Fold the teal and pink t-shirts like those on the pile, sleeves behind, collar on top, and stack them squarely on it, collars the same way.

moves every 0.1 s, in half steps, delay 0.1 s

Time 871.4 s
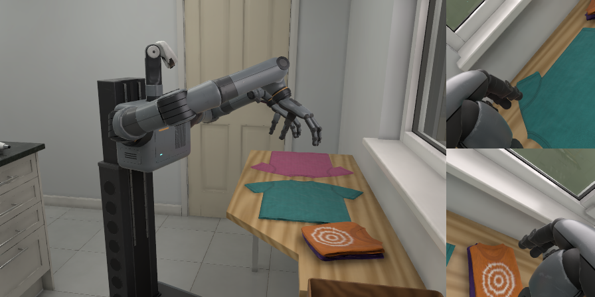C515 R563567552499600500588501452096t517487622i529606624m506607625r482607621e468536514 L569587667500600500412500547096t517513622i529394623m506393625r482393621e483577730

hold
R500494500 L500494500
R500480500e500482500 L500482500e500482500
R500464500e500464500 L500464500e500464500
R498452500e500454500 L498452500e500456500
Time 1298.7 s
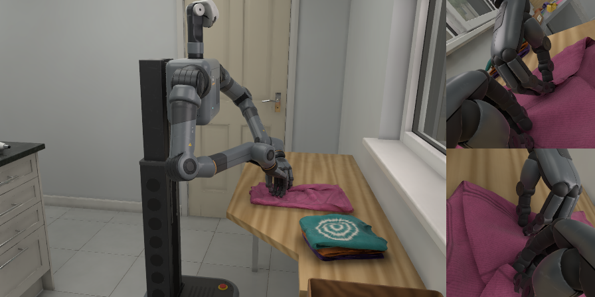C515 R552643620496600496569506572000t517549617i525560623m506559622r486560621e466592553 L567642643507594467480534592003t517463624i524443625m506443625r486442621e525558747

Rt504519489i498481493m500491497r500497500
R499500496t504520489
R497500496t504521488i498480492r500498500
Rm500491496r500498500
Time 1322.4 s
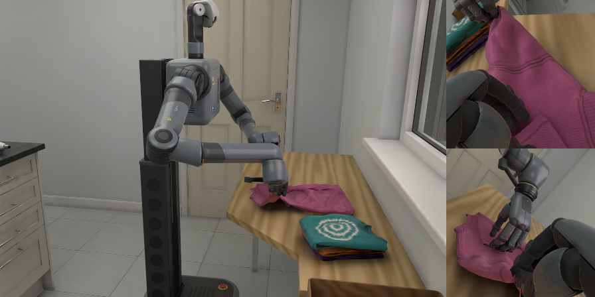C515 R548623572511592539526460588000t516553618i524557625m506556625r487550621e455566525 L555641625499600505477495597029t517476624i526430625m506430625r485430621e523578730

hold
hold
L500502500
hold
L500502500
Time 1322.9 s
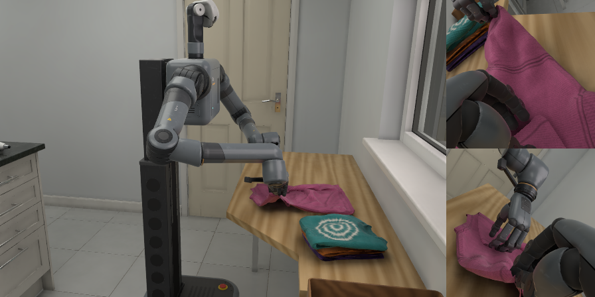C515 R548623572511592539526460588000t516553618i524557625m506556625r487550621e455566525 L554642625499600505477495597029t517476624i526430625m506430625r485430621e523578730

hold
L500502500
hold
L500502500
L500502500
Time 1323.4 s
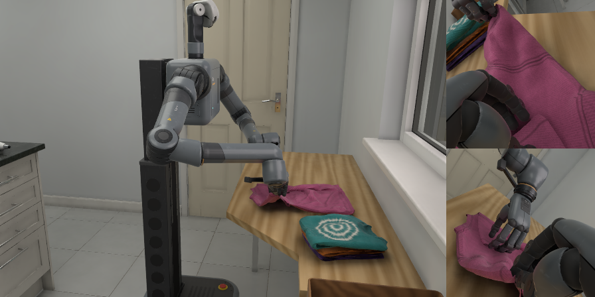C515 R548623572511592539526460588000t516553618i524557625m506556625r487550621e455566525 L554642625499600505477495597029t517476624i526430625m506430625r485430621e523578729

hold
L500502500
hold
hold
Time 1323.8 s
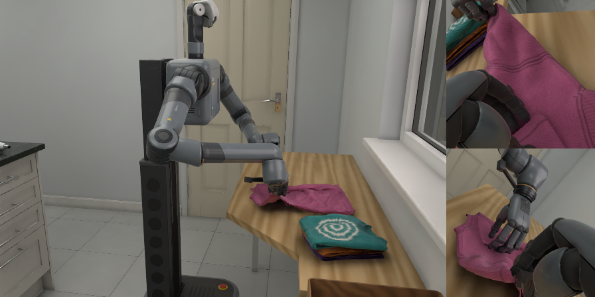C515 R548623572511592539526460588000t516553618i524557625m506556625r487550621e455566525 L554643625499600505477495597029t517476624i526430625m506430625r485430621e523578729

hold
L500502500
L500504500t500498500i500502500m500502500r500502500
L498504502t501492498i500503499m500502499r501506500
Lt502483496i499508498m500505498
L499500504t503472490i499515496m500508497
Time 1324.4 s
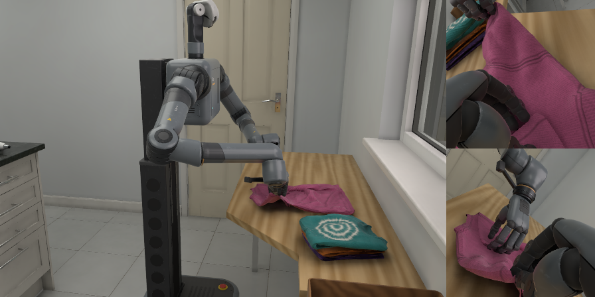C515 R548623572511592539526460588000t516553618i524557625m506556625r487550621e455566525 L554643625499600505477495597026t517474623i525432624m506431625r486432621e523579729

Lt504467486i498519494m500510497
L501500504t503474487i499516494m500509497r500502500
L499500504t503480490i499515495m500508498r500503500
L499500504t503481490i499516494m500506499r500504500
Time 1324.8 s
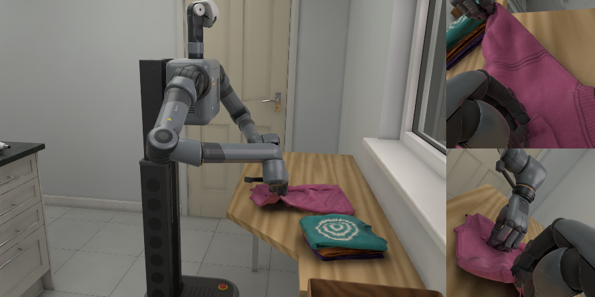C515 R548623572511592539526460588000t516553618i524557625m506556625r487550621e455566525 L554643626499600505477495597000t518453618i525440622m506441621r486436621e523578730

Lt504481490i499518494m500506499r500504500
L499500504t504480489i498519493m500507498r500504500
L499500504t504479488i498520492m500508497r500504500
L499500504t504478488i498520492m500509497r500504500
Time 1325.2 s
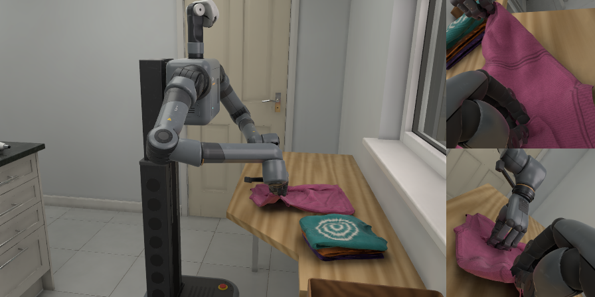C515 R548623572511592539526460588000t516553618i524557625m506556625r487550621e455566525 L554643626499600505477495597000t517452618i525440624m506442622r486441621e522578731

L499500504
L499500504t504477487i498521491
Li498522491m500509496r500502500
hold
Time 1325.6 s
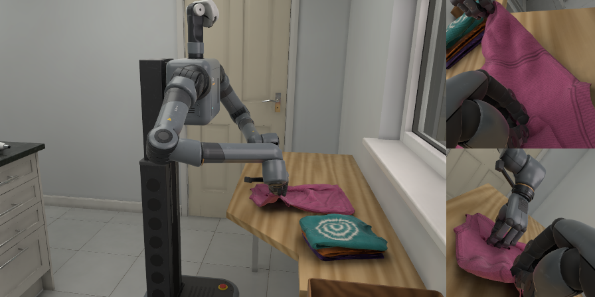C515 R548623572511592539526460588000t516553618i524557625m506556625r487550621e455566525 L554643627499600505477495597000t517452618i525440624m506444623r487444621e522578731

Lt504477486
L500500502t505476486i498523490m500509496
hold
Lr500501500
Lm500510496
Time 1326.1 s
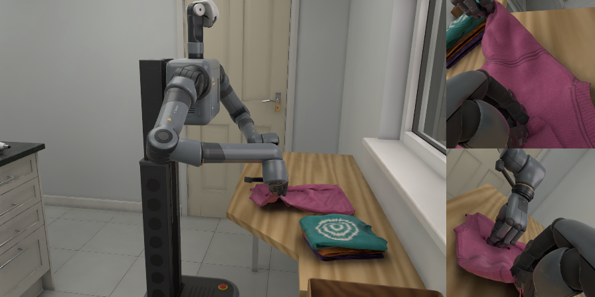C515 R548623572511592539526460588000t516553618i524557625m506556625r487550621e455566525 L554643627499600505477495597000t517452619i525440624m506444623r487446621e522578732

hold
Lt505475486
hold
Lr500501500
Lt505475485i498524489m500510495
L500494502498500500500i498525489
L501486504
L501480508498500500500
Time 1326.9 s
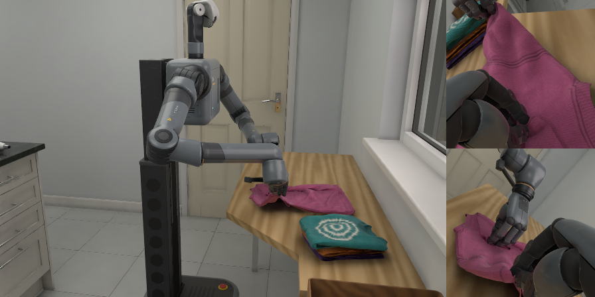C515 R548624572511592539526460588000t516553618i524557625m506556625r487550621e455566525 L554642628499600504478496597000t517451619i525440625m506445624r487447621e522577732

L504476510498500500500r500501500
L504472511496502499500
L504468511
L502466514496500501500
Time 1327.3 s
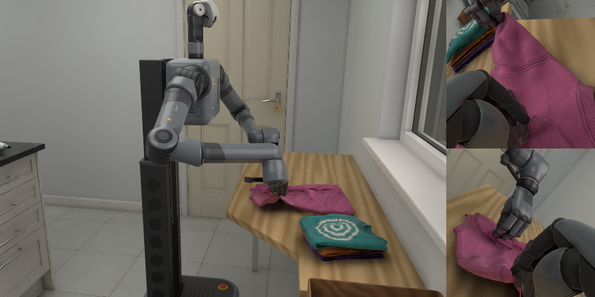C515 R548624572511592539526460588000t516553618i524557625m506556625r487550621e455566525 L554637630499600502478498598000t517451619i525440625m506445624r487448621e522575735

L505464515496502501500t505474485
L505464517
L505464519498502498500m500510495
L506464521496502499500
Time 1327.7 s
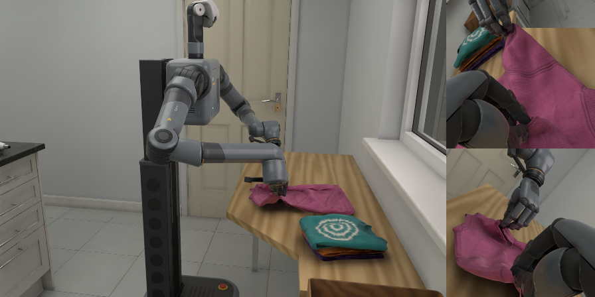C515 R548623572511592539526460588000t516553618i524557625m506556625r487550621e455566525 L555629633499600500479500598000t517451619i525439625m506445624r487448621e523570740

L506466521496504501500
L504466522498506500500
L506468521t505474484
L506472521498504500500
